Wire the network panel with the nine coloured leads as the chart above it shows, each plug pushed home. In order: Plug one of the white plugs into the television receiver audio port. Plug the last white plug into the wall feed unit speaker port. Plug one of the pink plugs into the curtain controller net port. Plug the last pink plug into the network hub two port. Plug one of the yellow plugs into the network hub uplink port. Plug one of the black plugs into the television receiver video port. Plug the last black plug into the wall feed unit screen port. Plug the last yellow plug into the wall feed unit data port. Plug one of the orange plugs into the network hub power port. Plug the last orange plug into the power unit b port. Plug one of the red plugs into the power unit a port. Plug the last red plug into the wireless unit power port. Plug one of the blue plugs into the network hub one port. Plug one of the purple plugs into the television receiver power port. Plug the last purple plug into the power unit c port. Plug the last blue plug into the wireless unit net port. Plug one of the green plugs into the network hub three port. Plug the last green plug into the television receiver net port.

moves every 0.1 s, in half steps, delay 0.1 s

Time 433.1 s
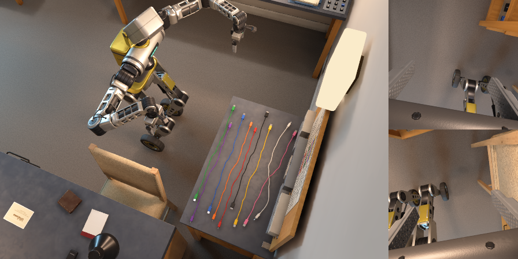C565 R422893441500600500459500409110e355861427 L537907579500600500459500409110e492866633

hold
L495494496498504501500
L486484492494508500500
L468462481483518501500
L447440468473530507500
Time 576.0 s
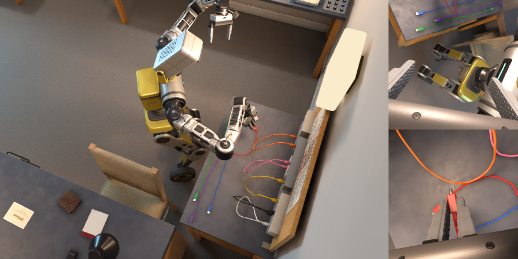C565 R555926448538590477442504419012e510865394 L508844535488582444423457453110e479849604

R628530511490482485500e531518550
R628530509490482485500e528518556
R623528506490484485500e524518555
R614524501491486487500
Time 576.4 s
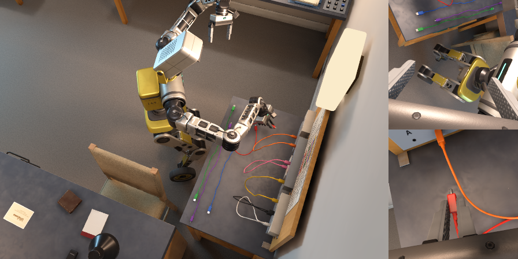C565 R583932452549584476454502411012e518868406 L508844535488582444423457453110e479849604

R597518494494490490500
R580514489
R556508487
R532506488
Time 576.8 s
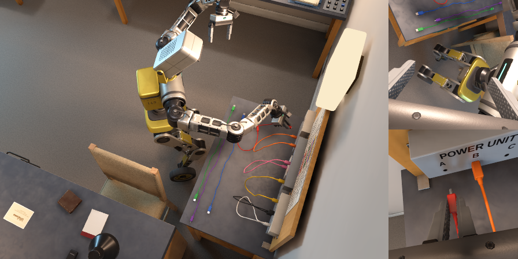C565 R604936452556579477460501408012e522873418 L508844535488582444423457453110e479849604

R515502492
R504502495
hold
hold
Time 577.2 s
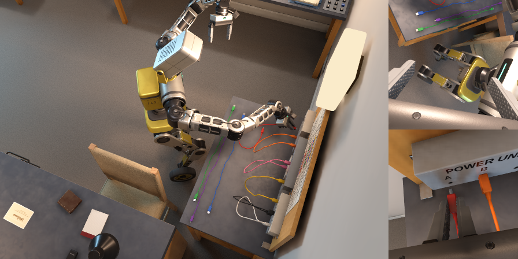C565 R609937450556579477461501408012e523874421 L508843535488582444423457453110e479849604

hold
hold
hold
hold
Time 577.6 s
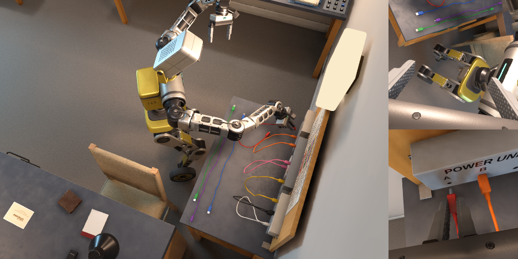C565 R609937450556579477461501408012e523874420 L508843535488582444423457453110e479849604

hold
hold
R502498499498498499500
R505498495
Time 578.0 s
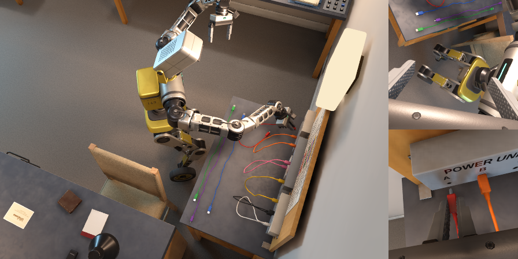C565 R609937450556579477461501408012e523874420 L508843535488582444423457453110e479849604

R512500495
R516500494
R517500492
R517500490
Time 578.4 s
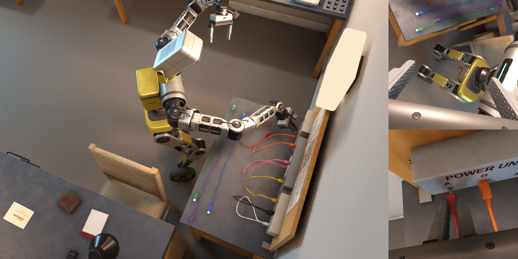C565 R611937449557579476461500408012e523874422 L508843535488582444423457453110e479849604

R520500489500500500500
R524500488
hold
R515500492
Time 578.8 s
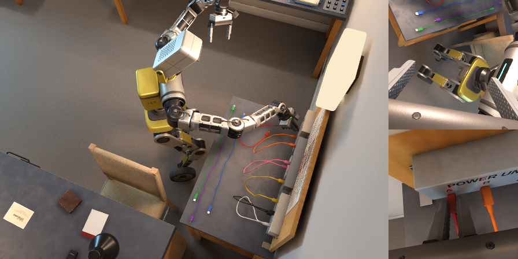C565 R613937448555580477462500408012e523875424 L507843535488582444423457453110e479849604

hold
hold
hold
hold
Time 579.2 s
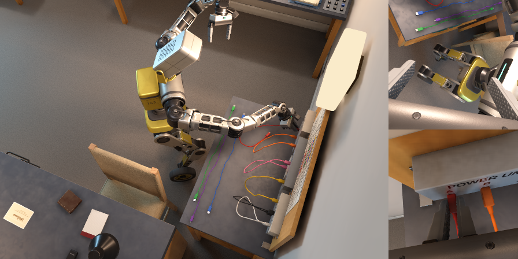C565 R613937448555580477461500408012e524875424 L507843535489582444423457453110e479849604

hold
R510500494
R503500497499500496512
hold
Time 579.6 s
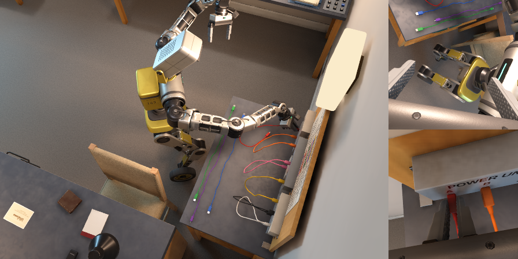C565 R613937448555580477461500408012e524875424 L507843535488582444423457453110e479849604

R503500497
hold
R498498501
R491488504
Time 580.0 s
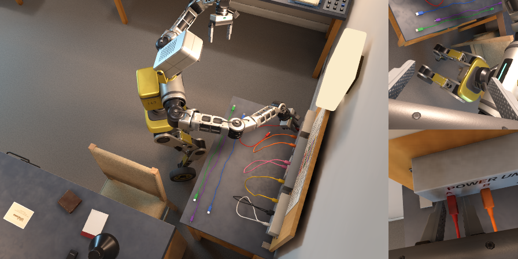C565 R613937448556579476461500408024e523875423 L508843535488582444423457453110e479849604

R479474509500498500514
R453460518501492504500e493462459
R425456529502486509500
R401468534504476514500
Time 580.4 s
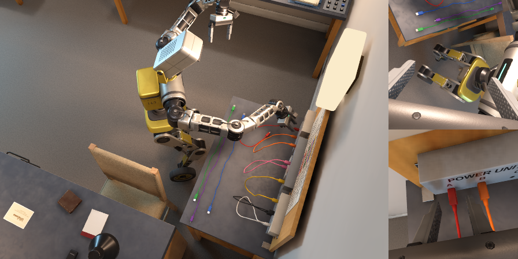C565 R608931450556580478464500407038e522871418 L508844535488582444423457453110e479849604

R386486536505466518500
R384506521504460522500e467488433 Le500500500
R394524501504460524500e465496434
R421552469501460525500e464512436
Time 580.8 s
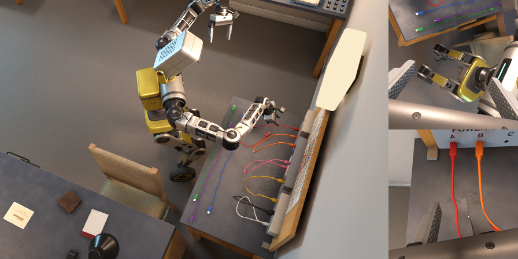C565 R585928457550586493487500401038e516866403 L507843535488582444423457453110e479849604

R453574447500460523500e463522446
R481570451499470518500
R499546468499482510500
R504522487499490504500
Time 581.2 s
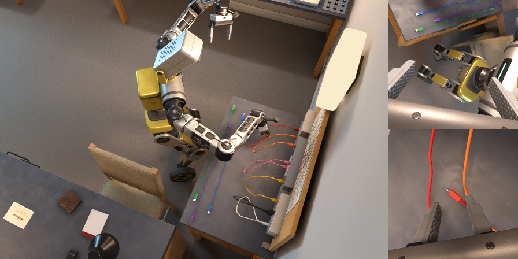C565 R573940448536593505514500401038e509869392 L508843535488582444423457453110e479849604

R502508494
hold
hold
hold
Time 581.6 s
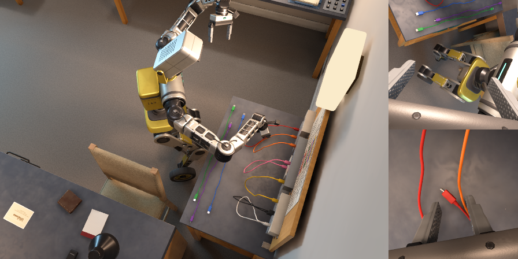C565 R573943447534594507519500402038e509870392 L508843535488582444423457453110e479849604

hold
R502498501
R501498502
hold
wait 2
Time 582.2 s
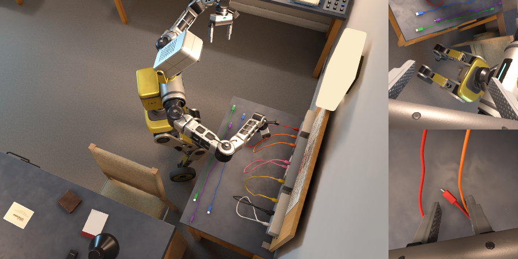C565 R574943447534594507519500402038e509870392 L508843535488582444423457453110e479849604

R502512509503488488490
R503528518507474475500
R505542512510470465500
R509546507512470464500
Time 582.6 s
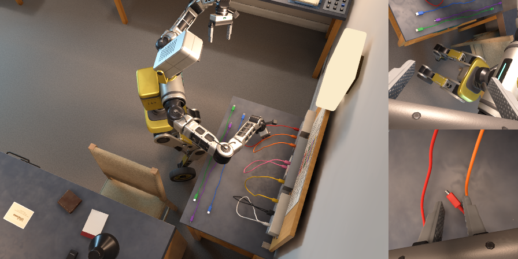C565 R575949449547587516533500406028e506874389 L508843535488582444423457453110e479849604

R505540504510478478500
R502530501505490491500
R500516500
R498506499500500500472
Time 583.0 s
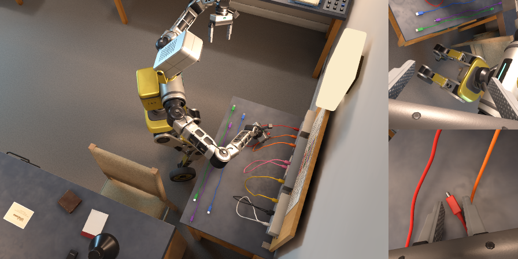C565 R575955450554580525543500410028e504878387 L508843535488582444423457453110e479849604

hold
hold
hold
hold
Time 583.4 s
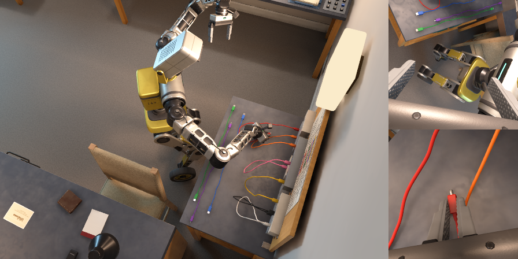C565 R576954450555580525543499410012e504878387 L507843535488582444423457453110e479849604

hold
hold
R495490503498504506500
R494472507497510510500
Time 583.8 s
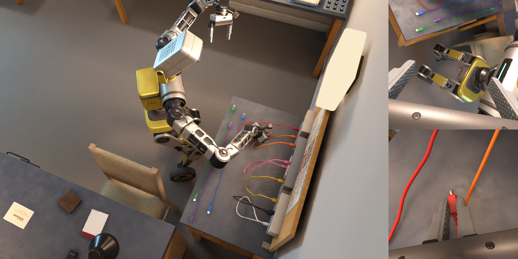C565 R575954449554580525542499409012e504879387 L507844535488582444423457453110e479849604

R494446513494520513500e516468511
R498426516494528515500e525460522
R505412520493536510500
R517404521492542500500
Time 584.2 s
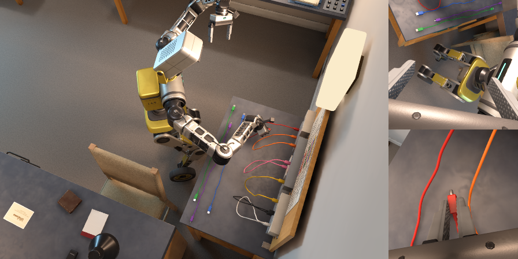C565 R575939453550586511523499403012e508871391 L508843535488582444423457453110e479849604

R536396521491546489500
R551390517490548483500e539456561
R567394506496548484500e536454564
R578402495503548490500
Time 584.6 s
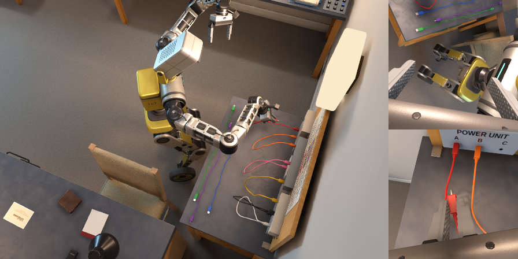C565 R585916456557581487487493401012e516862403 L508843535488582444423457453110e480849603

R580420487508542494500
R576444482509532496500
R568468480505520497500
R560488480503508497500
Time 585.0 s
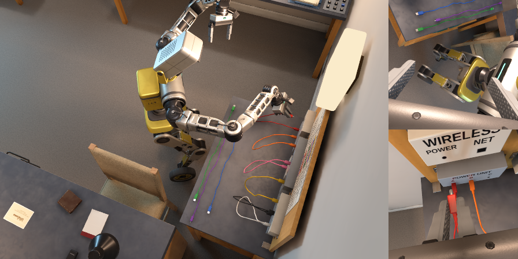C565 R600903453555581477463499407012e520859412 L508844535488582444423457453110e479849604

R544500485
R528502489
R514502496
R504502499
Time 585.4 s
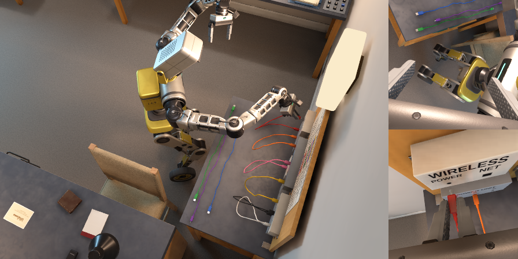C565 R609902450555580477461500408012e522860417 L508843535488582444423457453110e479849604

hold
hold
hold
R502500499
R504500499498502499500
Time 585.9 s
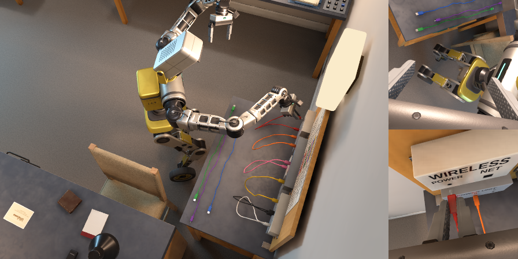C565 R609902450555580477461500408012e522860418 L508843535488582444423457453110e479849604

R509500496
R514500494
R517500492
R517500492500500500500
